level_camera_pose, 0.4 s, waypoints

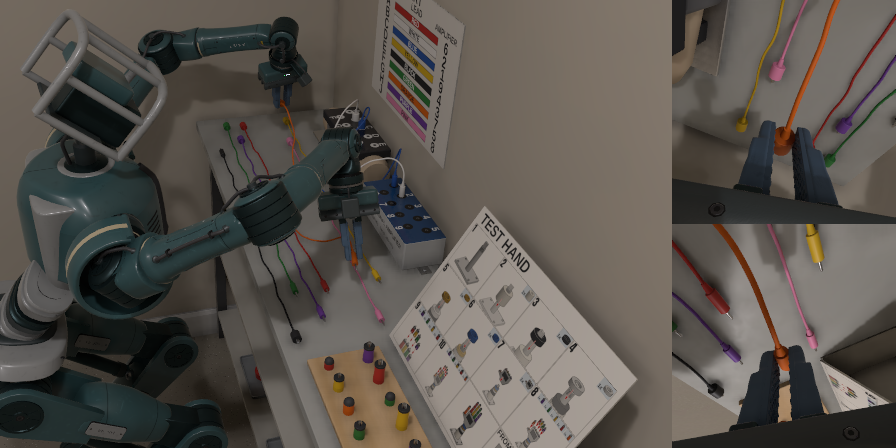R 77 853 1170, 16 92 -36, 98 -12 14, 10. L -95 817 1753, -4 95 31, -89 11 -44, 16. Base. Camera 951, 3 56 83, 100 -5 0
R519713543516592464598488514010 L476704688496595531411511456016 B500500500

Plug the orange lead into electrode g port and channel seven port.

R524704558520598497598480491000 L495688681523597505426521436000
